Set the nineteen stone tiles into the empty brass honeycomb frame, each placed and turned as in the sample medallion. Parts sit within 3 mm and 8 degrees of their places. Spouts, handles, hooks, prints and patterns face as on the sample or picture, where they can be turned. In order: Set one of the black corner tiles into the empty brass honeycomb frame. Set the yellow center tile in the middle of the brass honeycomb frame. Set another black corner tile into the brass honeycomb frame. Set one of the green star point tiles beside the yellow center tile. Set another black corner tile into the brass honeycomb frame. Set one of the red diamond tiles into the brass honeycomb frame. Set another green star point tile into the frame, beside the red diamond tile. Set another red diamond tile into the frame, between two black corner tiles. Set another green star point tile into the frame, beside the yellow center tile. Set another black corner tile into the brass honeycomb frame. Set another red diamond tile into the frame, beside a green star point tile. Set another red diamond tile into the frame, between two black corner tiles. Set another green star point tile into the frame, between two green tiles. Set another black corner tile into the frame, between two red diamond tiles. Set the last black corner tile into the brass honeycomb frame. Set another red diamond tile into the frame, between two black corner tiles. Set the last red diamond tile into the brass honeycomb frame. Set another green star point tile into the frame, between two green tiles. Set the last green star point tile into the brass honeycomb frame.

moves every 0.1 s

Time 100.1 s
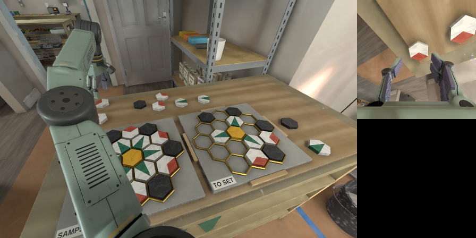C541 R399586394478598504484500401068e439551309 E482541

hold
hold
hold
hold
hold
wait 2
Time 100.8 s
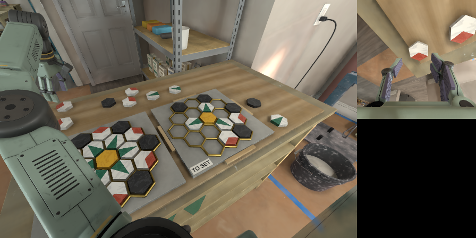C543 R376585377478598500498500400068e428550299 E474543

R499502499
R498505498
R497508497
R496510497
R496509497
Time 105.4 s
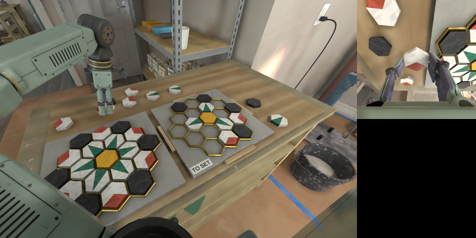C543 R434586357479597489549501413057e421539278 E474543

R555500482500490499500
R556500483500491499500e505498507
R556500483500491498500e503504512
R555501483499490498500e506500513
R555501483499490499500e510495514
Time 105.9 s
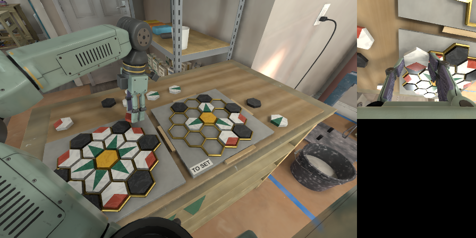C543 R464586348481597486563501423057e424537281 E474543

R555500483500491499500e509503520
R555500483500491499500e511503521
R555502482499490499500e515498521
R557502482499490499500e516503526
R557503483500490499500e517505528
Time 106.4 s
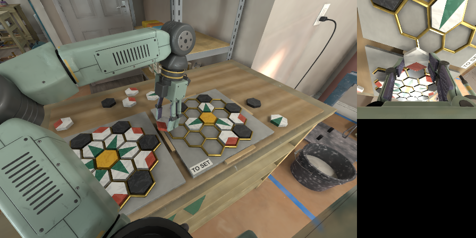C543 R493587339484597483576501435057e431537293 E474543

R553506484500490499500e518510530
R548506485500490499500e519507526
R540505487500491499500e518501519
R527503491500493499500e512504515
R518503495500495499500e507511514
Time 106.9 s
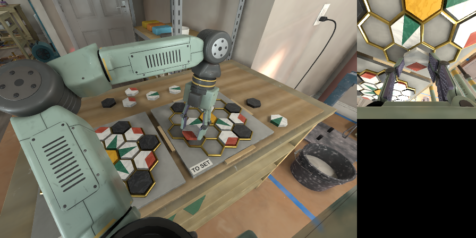C543 R514590332487597481585501447057e440539305 E474543

R510502498e504511510
R505501499
hold
hold
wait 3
R500502499
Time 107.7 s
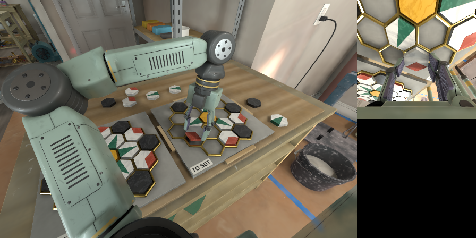C543 R516590332488597481586501449057e441541307 E474543

R500504497
R500506497
R499506498
R499504499
R500502499
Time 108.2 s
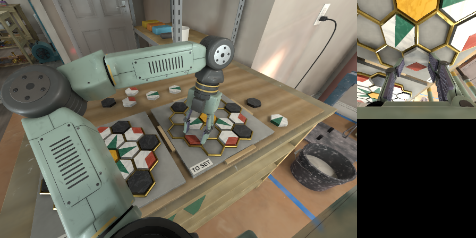C543 R516592331488597481586501448057e440542307 E474543

R500501500
R500501500499500499510
R500501500499500499505
R500500500500500500500
hold
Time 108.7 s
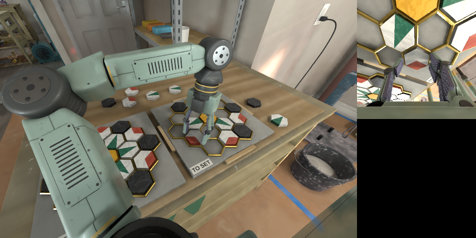C543 R516593331488597480586500449062e440543307 E474543

hold
hold
R500498500
R499494500
R496490503501504500500
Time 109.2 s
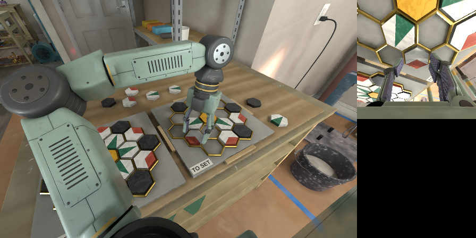C543 R515591331488597481585500448062e440542307 E474543

R490488508501508499506
R481488515502512498500
R473488521503515498500
R466490527503517498500
R461493531502517498500e485501486
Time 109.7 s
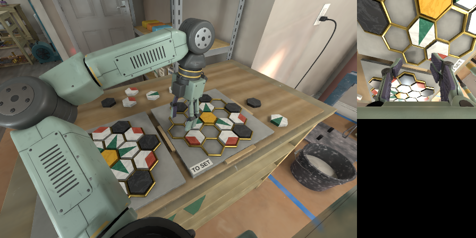C543 R502585341488599488569499428068e435546304 E474543

R460497532502517498500e485501485
R460499532503517498500e487499485
R459501532502517498500e488499485
R459500531502516498500
R460500532502516498500
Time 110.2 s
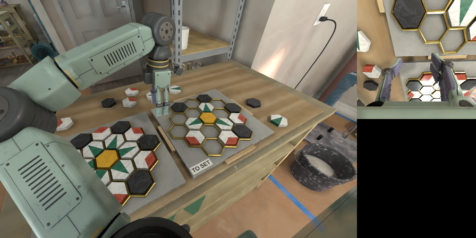C543 R480585358490599494544499410068e428547297 E474543

R460501532502517498500e494505495
R460502532502517497500e496498493
R459503532502517497500
R460505532502517497500
R462508532501516497500
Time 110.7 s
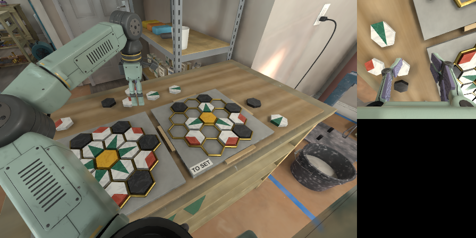C543 R458586375496600499514499401068e425550296 E474543

R466508528501516498500
R472508523501516498500
R481506516501513498500
R488504511501509499500
R494502507501505500500
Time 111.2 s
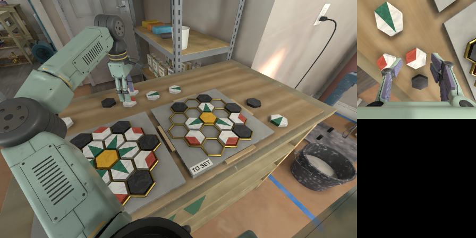C543 R446590384500600500491500400068e427555300 E474543

R497501504
R499501501500501500500
hold
R500500500
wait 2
R499506499e498497496
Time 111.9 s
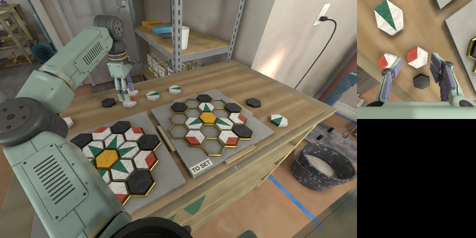C543 R445590385500600500489500401068e427555300 E474543

R497512499500501500500e496497492
R497515499e496499494
R498515499
R500510500
R500506500
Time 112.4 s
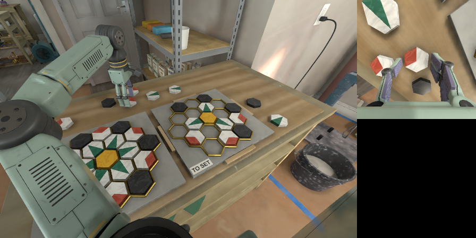C543 R444597384500600500488500401068e425555298 E474543

R500503500
hold
hold
R500499500500500500486
hold
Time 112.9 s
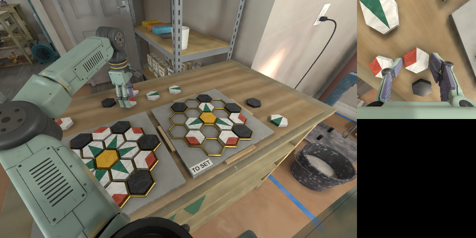C543 R444597384500600500488500401066e425556298 E474543

hold
hold
hold
hold
R500496500501500500492
R501492500
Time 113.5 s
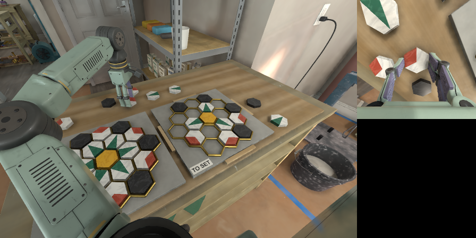C543 R444597384500600500488500401057e425556298 E474543

R506486499500500500500
R513482499
R523481498500499500500
R534481498
R543485498500499500500
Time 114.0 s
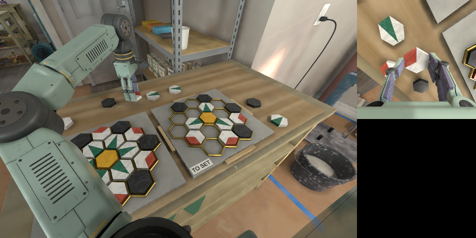C543 R454588384500600501489500401057e429551300 E474543

R549490497499498500500
R551495496
R551498496500499499500
R551500497
R551500497500499499500
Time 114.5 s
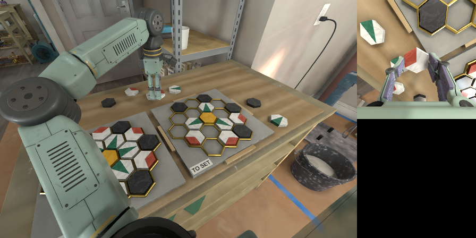C543 R481585382500600500492500400057e437547307 E474543

R553500497500498500500
R553499496
R552500496500499499500
R551500497500499499500
R552501497
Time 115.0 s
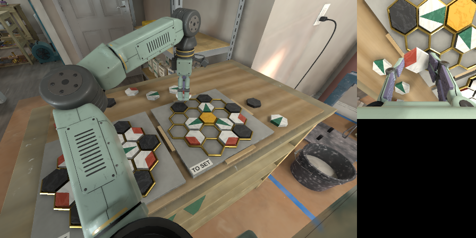C543 R509585381500600500494500400057e450545316 E474543

R552501497500498500500
R551503497
R550505496
R544506497500499499500
R536505498500498499500
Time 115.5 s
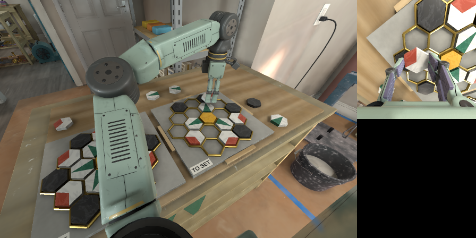C543 R536587379500600499497499400057e467545324 E474543

R525504498
R516502499
R508501499
R505500500
R502500500
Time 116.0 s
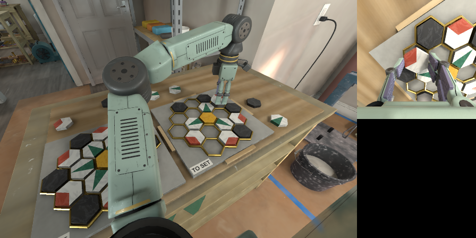C543 R544589379500600500498500400057e473546326 E474543

hold
hold
hold
hold
R500504500
R499508500
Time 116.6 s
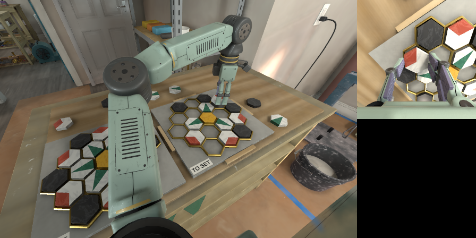C543 R545590379500600500498500400057e473546327 E474543

R499510501
R499510500
R500508500500499500500
R500505500
R500503500
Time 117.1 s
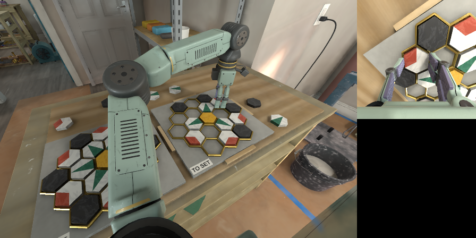C543 R544594379500600500499500400057e472548327 E474543

R500501500500500500510
R500500500500500500505
hold
hold
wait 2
R500497500
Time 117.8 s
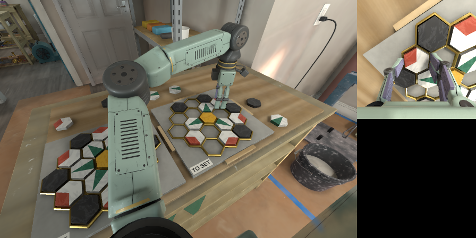C543 R544594379500600500499500400062e471548327 E474543

R501494499500501500500
R505489498500505500500
R511487496500509500506
R519486492500513500500
R528486488501516500500
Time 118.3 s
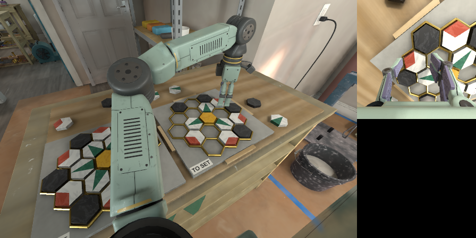C543 R549589377500600500487500401068e475546327 E474543

R537488484501518500500
R541492482500517501500
R543497482500518501500
R544500482500518500500
R544502481500518499500
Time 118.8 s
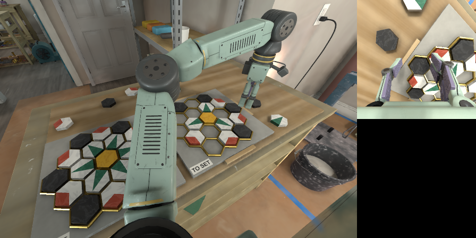C543 R568585369499600500458500409068e492545329 E474543

R543503482500517500500
R543505482500517500500
R543506482500518500500
R538507484500518499500
R531507487500517499500
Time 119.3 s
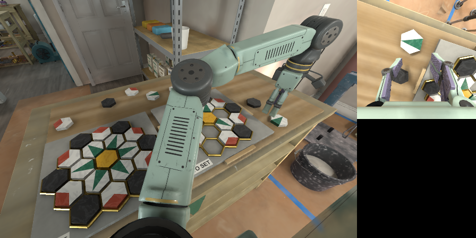C543 R593588359500600500428499430068e511548329 E474543

R521506491500513500500
R514504494501509500500
R507502497501505499500
R503501498500502499500
hold
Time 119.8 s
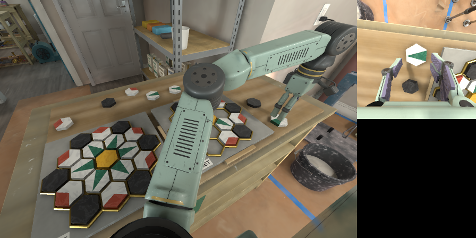C543 R600590356500600500418500442068e517549328 E474543

R501500500
hold
hold
hold
R501506500
R501513499
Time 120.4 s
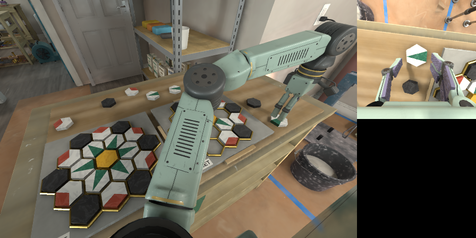C543 R601591356500600500418500442068e517550328 E474543

R501516499
R500515500
R500510500
R501506500
hold
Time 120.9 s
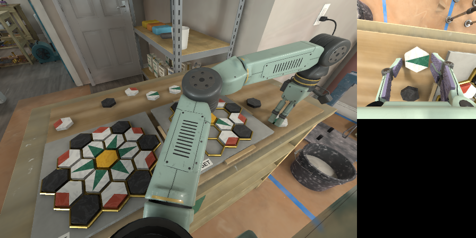C543 R601597356500600500419500442068e516553329 E474543

hold
R500500500500501500486
hold
hold
hold
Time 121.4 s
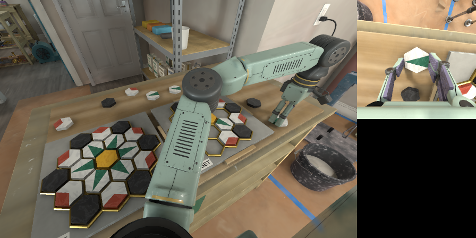C543 R601597356500600500418500443057e516553329 E474543

hold
hold
R500496500500499500492
R499491500
R494486500500501500500
R487483501
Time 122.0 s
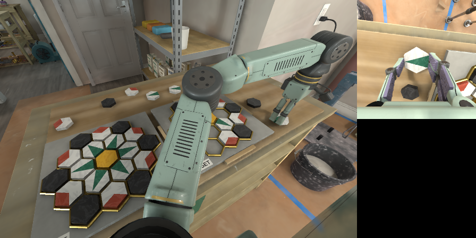C543 R600594356500600500418500443057e515551329 E474543

R475480503500502500500
R465481505500502500500
R455485506500502500500
R449490507499502501500
R448496507499503501500
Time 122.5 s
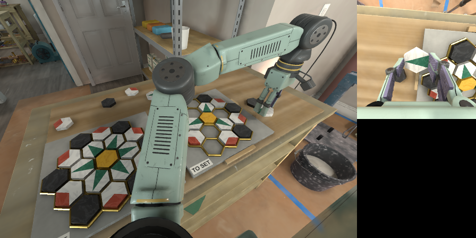C543 R580586358501600501416501446057e497547330 E474543

R447501507
R446504507500502501500
R448504507499502501500
R455505507499503500500
R464505505
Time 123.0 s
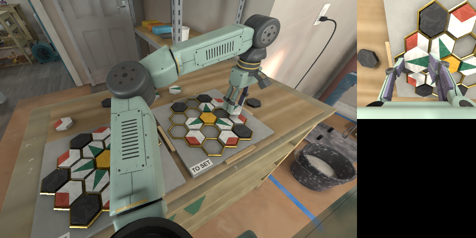C543 R553587361501600500414501450057e472549327 E474543

R474505504500502501500
R482503502
R490501501
R495500501
hold
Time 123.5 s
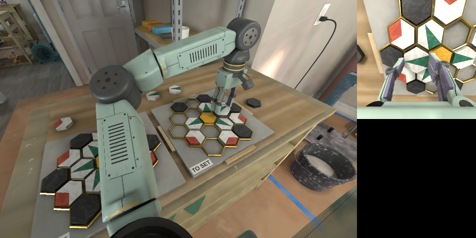C543 R544589362500600500413500451057e464550326 E474543

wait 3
R500500500
hold
hold
R500503500
R501507500
R501509500
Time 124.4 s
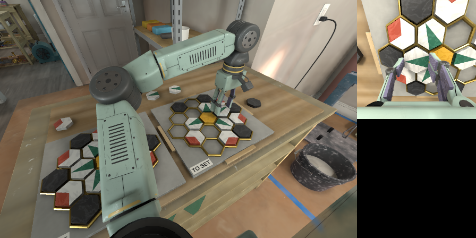C543 R544590363500600500413500451057e464551326 E474543

R500508500
R500506500
R500505500
hold
R500501500500500500510
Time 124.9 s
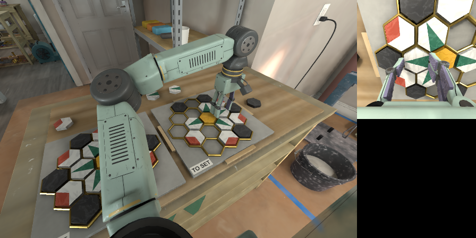C543 R544593363500600500413500451057e464552326 E474543

R500501500500500500505
hold
hold
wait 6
R500497500
R501494501
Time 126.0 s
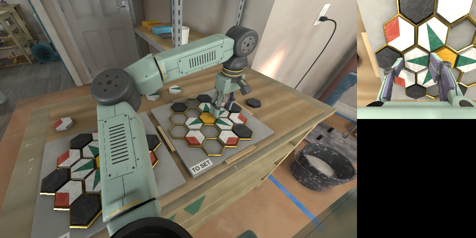C543 R544593362500600500413499451062e464552326 E474543

R506490503501498500500
R513488506500496500506
R523488511500494500500
R532488516500493500500
R542491520500493500500
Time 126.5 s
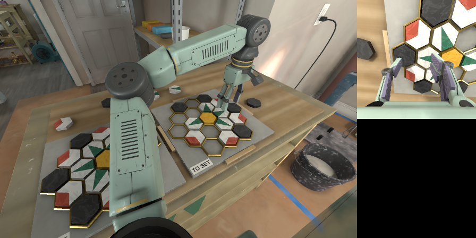C543 R551588366500600500416500445068e475549328 E474543

R547497523501493499500
R550502524501492499500
R548506524501492500500
R544508521501492500500
R536508518501493500500
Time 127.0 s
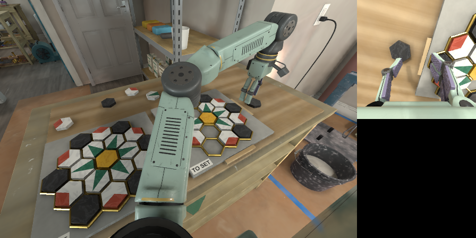C543 R578588380500600499426499433068e507550330 E474543

R525506513501495500500
R516505509501496500500
R509503505
R505501503501499499500
hold
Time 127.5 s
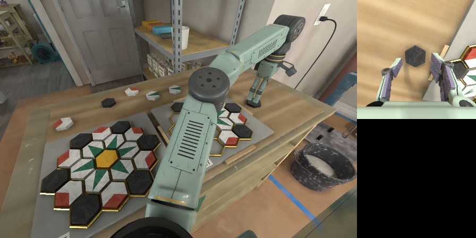C543 R586590384500600499430500428068e519552328 E474543

hold
hold
hold
hold
R500507501
R500513501
